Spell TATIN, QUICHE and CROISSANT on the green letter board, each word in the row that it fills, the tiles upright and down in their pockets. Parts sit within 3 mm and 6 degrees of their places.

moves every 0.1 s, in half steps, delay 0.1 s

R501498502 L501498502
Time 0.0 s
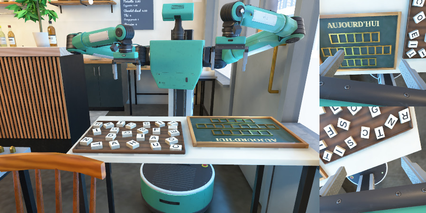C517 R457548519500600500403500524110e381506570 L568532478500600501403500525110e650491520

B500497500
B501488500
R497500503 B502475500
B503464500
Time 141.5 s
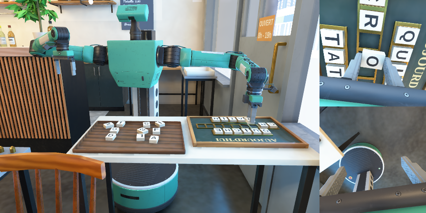C517 R365548559500600500409500542110e299514620 L611596502500600500493500400043e618533594

L527510512500494500500
L511506507
L501500504499498498500
hold
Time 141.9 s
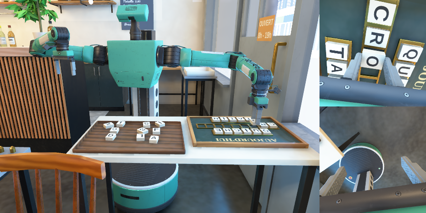C517 R365548559500600500409500542110e299514620 L615598503500600500496500400043e618533596

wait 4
L498496501
hold
hold
hold
L498504501
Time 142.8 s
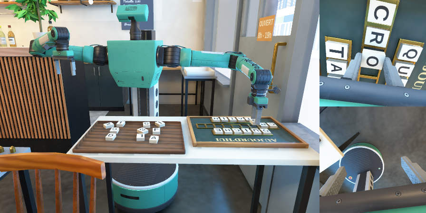C517 R365548559500600500409500542110e298514620 L615598503500600500496500400043e618533596

L496510501
L499514503
L499514503
L498514501
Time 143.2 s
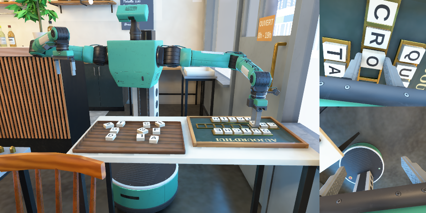C517 R365548559500600500409500542110e299514620 L615602503500600500496500400043e618533595

L498510501
L499504503
hold
hold
L499500503500500500510
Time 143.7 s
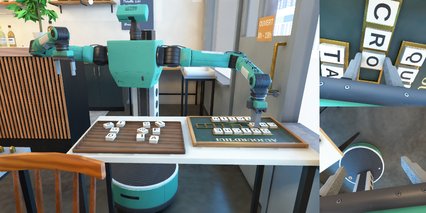C517 R365548559500600500409500542110e299514620 L615603503500600500496500400043e618533595

L499500503500500500508
hold
hold
L499490503
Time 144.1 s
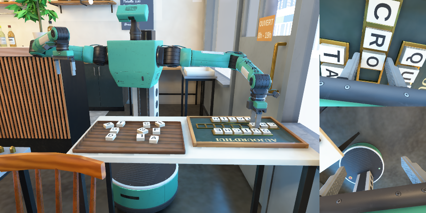C517 R365548559500600500409500542110e299514620 L615603503500600500496500400051e618533595

L499474503e500506500
L494466502500502500500e500506500
L486470502500508500500e500502500
L470476505500520500500e500500500
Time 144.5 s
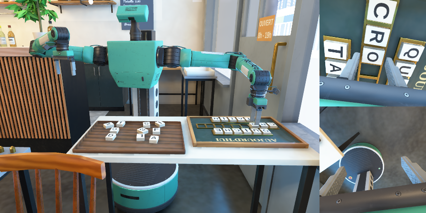C517 R365548559500600500409500542110e299514620 L614598503500600500495500400051e618534596

L449480506500532500500e499504498
L429484508500542500500
L413488509500552500500
L404492509500558500500
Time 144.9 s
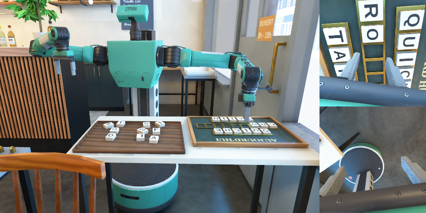C517 R365548559500600500409500542110e299514620 L601595504500600500468500405051e618534596

L402496510500560500500
L401498511500560500500
L401498511501560502500e498494467
L402498510501560502500e496494461
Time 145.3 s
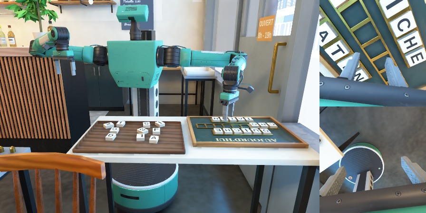C517 R365548559500600500409500542110e299514620 L579594506500600500428500430051e618532592

L402498510500560500500e493492452
L402496510500560500500e493486446
L402498510500560500500e489486438
L402498508500560500500
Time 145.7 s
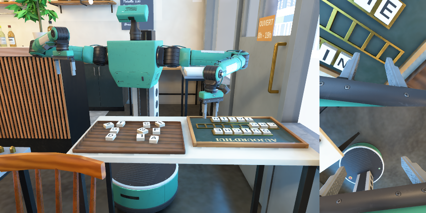C517 R365548559500600500409500542110e299514620 L555594509500600500403500476051e616529578

L402498508501560502500
L402498510501560502500
L402498510500558500500
L402498510500558500500e461478412
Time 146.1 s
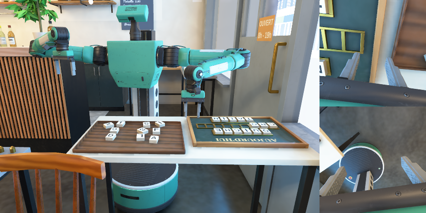C517 R365548559500600500409500542110e299514620 L535594510500600500401500517051e612527566

L404498509500560500500e454476410
L404500509500560500500e445476406
L402504510501560502500
L411510510501554502500
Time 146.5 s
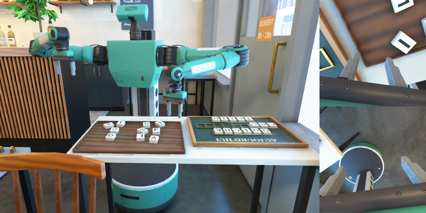C517 R365548559500600500409500542110e299514620 L514595512501600500420500560051e602522546

L427514508500546500500
L447514506500534500500
L468512504498520501500
L482508504498510501500
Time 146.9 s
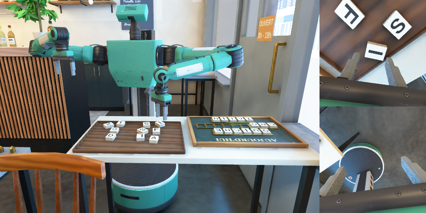C517 R365548559500600500409500542110e298513620 L499598514501600501442500582051e589521530

hold
hold
hold
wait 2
L503500501
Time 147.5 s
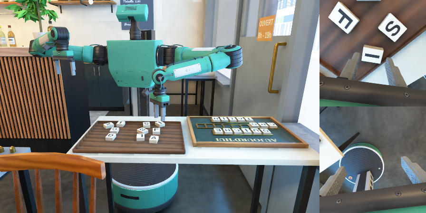C517 R365548559500600500409500542110e298513620 L498599514501600500444500583051e587521528

hold
hold
hold
L503508501
L503518501500502500500e494500495
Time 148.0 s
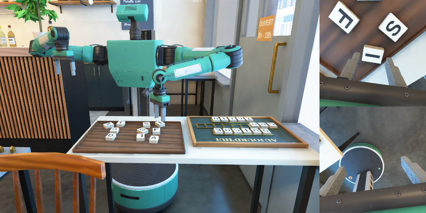C517 R365548559500600500409500542110e298513620 L498599514500600500444500583051e587522528

L500522500
L500518500
L501512502
L501504502
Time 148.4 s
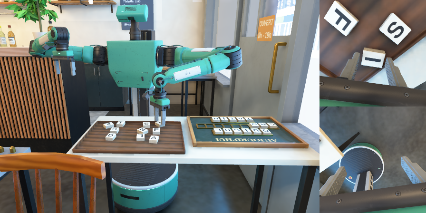C517 R365548559500600500409500542110e299514620 L498604514501600500445500584051e586523527

L501500502
L501500502500500500484
hold
hold
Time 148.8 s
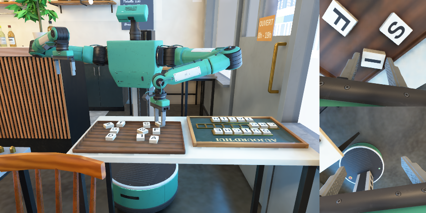C517 R365548559500600500409500542110e299514620 L498604514501600500445500584048e586523527

hold
L501496502
L501480502500500500491
L503464501
L511460501500502500500
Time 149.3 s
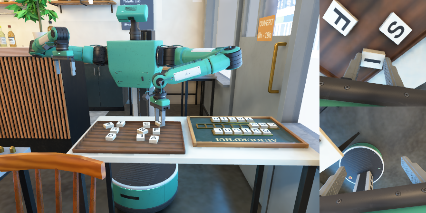C517 R365548559500600500409500542110e299514620 L498603514501600500445500584043e586522528

L523464501500504500500
L546470498500508500500
L570478495500512500500
L591484494500514500500
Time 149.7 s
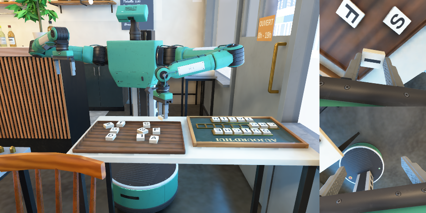C517 R365548559500600500409500542110e299514620 L504595513500600500448500585043e592520534

L603488493500516500500
L609494493499518498500
L609498493499518498500
L610500490499518498500
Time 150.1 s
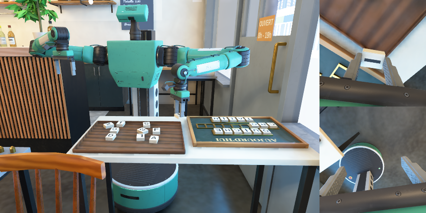C517 R365548559500600500409500542110e299514620 L525592511500600500459500591043e607524554

L608498491499518498500
L609498493499518498500
L606498491499518498500e517520572
L608498491499518498500e512522565
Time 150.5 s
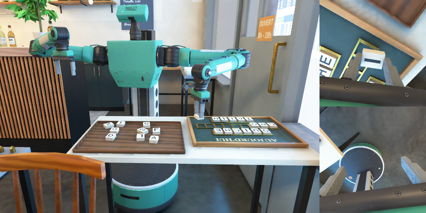C517 R365548559500600500409500542110e299514620 L550593509500600500472500596043e615528575

L608498491499518498500e510518558
L606498491499518498500e508512550
L607500493500518500500e505510541
L607504493500520500500e501510531
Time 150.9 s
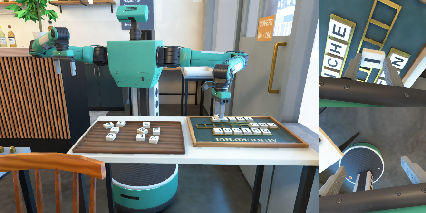C517 R365548559500600500409500542110e299514620 L574593506500600500486500599043e617532588

L604508492499518498500e501508523
L588512493499514498500e500504515
L570514495499512498500
L545512496499510498500
